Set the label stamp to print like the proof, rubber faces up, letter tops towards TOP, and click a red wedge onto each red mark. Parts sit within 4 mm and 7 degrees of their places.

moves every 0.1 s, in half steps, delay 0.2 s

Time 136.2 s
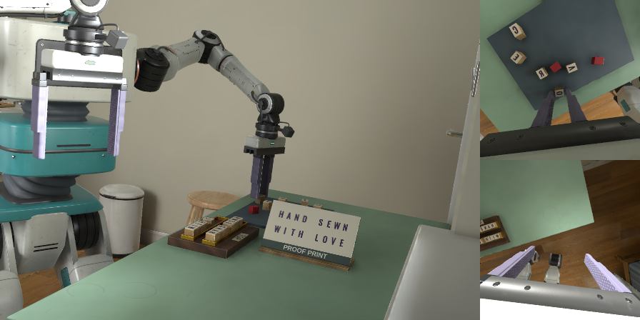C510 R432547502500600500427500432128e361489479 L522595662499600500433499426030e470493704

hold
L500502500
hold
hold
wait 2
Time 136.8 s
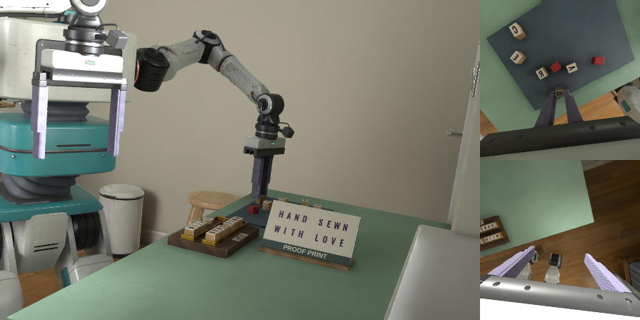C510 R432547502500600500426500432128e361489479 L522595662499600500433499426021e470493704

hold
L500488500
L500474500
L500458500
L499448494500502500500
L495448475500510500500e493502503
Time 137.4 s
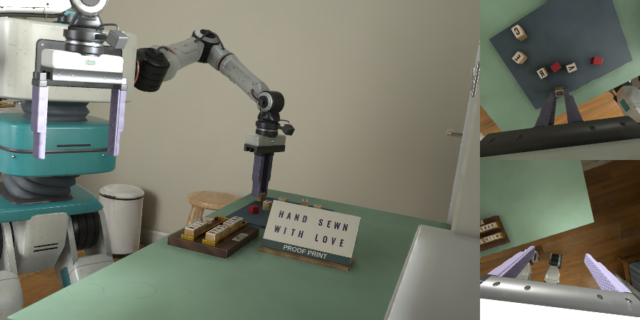C510 R432547502500600500426500432128e361489479 L522591662500600500433500426021e468492704

L489456452500520500500
L484472420500534500500
L478486393500546500500
L471496379502550501500
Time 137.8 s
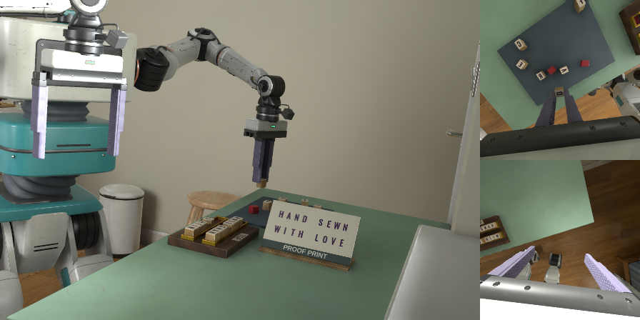C510 R432547502500600500426500432128e361489479 L521581654500600500425500434021e470493704

L466500376499552502500
L461500375499554502500
L457500377499554502500
L453500379497552501500
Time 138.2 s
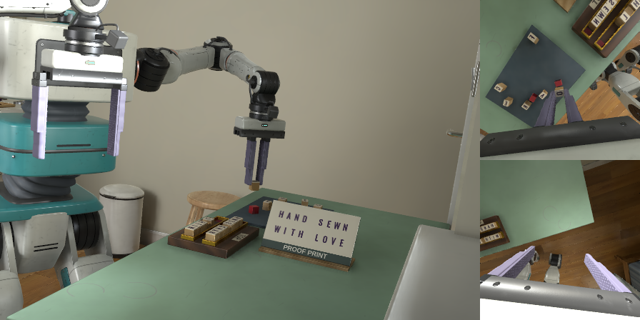C510 R432547502500600500426500432128e361489479 L514580628500600501405500468021e489502694

L448500381497552501500
L444502383498552499500e576572387
L444504390500550500500
L450508409500542500500
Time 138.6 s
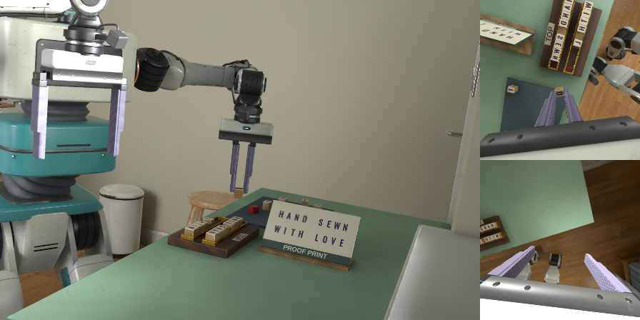C510 R432547502500600500427500432128e361489479 L503580601500600500400500508021e507519672

L461512433499530502500
L478512461497518501500
L491512484
L498512496
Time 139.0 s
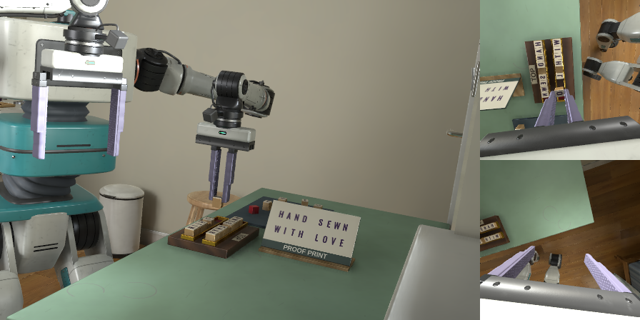C510 R432547502500600500426500432128e361489479 L493582583500600501407499536021e514527654

L500512500
L500510500
L500506500
hold
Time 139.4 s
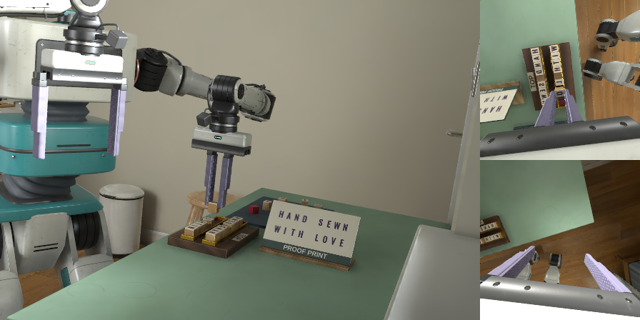C510 R432547502500600500426500432128e361489479 L493584582500600500407500537021e514528654

hold
L499510502
L498518503500502500500
L499522502
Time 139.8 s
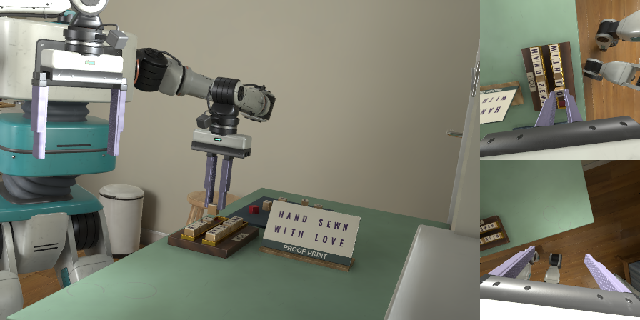C510 R432547502500600500426500432128e361489479 L493585582500600500407500537021e513528654

L498522499
L499520497
L499518497
L499514497
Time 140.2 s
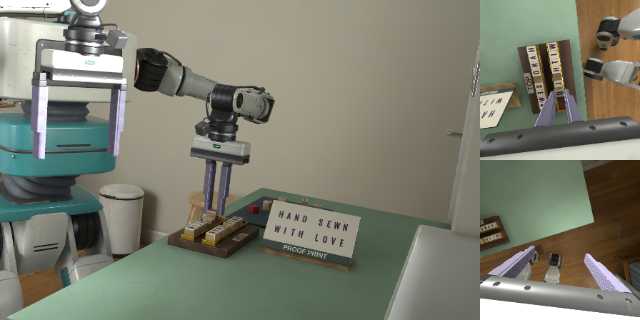C510 R432547502500600500426500432128e361489479 L492590582500600500407500538021e513530654

L497510498
L498504499
hold
hold
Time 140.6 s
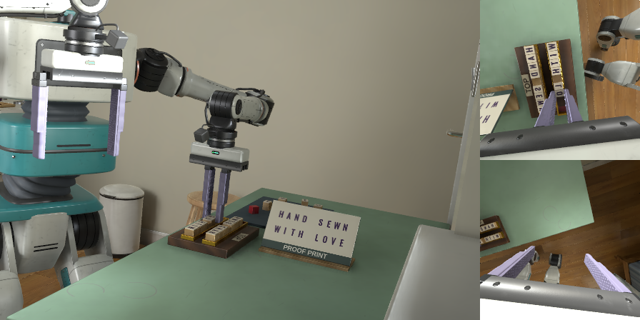C510 R432547502500600500426500432128e361489479 L492592582500600500407500538021e513531654

L500502500500500500510
L500502500500500500509
hold
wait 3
L500490500
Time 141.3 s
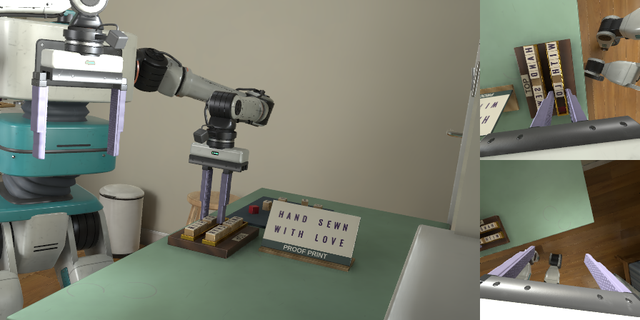C510 R432547502500600500426500432128e361489479 L492593582500600500407500538030e513531654

L500476500
L502464504500498500500
L505460511502494501500
L515466527502482501500
